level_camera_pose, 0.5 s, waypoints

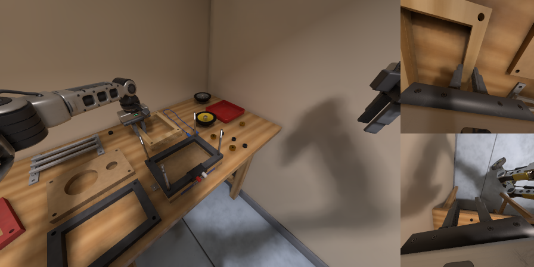R 412 189 266, 0 100 0, -47 0 -88, 37. L -269 389 470, 0 100 1, -73 0 -68, 22. Base. Head 0 40. Camera 1304, 0 64 77, 100 0 0
R603547316500600500453500412037 L433597367500600501427500432022 B500500500 E500500

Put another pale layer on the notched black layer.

L438583362500600500437500422000
